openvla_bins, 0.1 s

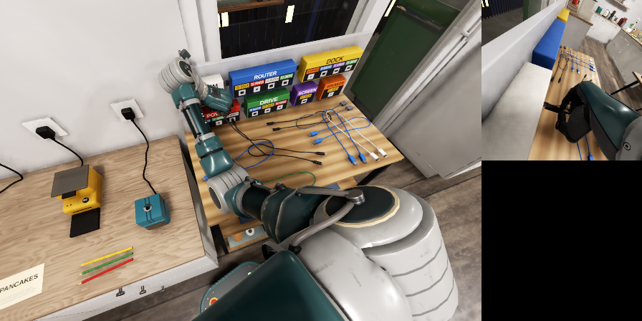R -71 -178 702, -4 32 95, 99 -11 8, 0, tips 16 37 107, 19 53 108, 7 44 68, -10 42 60, -22 41 54. Base. Head -34 57. Camera 664, 0 -54 -84

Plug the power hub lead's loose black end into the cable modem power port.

128 127 128 128 128 128 0 128 128 128 128 128 128 128 128 128 128 128 128 128 128 128 128 128 128 128 128
